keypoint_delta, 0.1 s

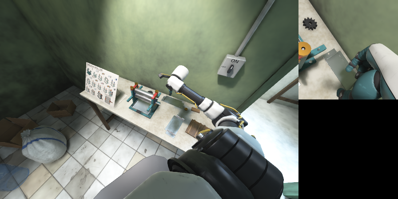R 153 510 549, -3 99 -12, 9 13 99, 22, tips 15 21 125, 15 72 125, 6 44 74, -10 40 66, -22 39 60. Base. Head -34 47. Camera 720, 0 73 68, 100 0 0

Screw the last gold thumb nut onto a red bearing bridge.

R534520496487498494504500500t500500500i500500500m500499499l500500500 B500500500 E501500
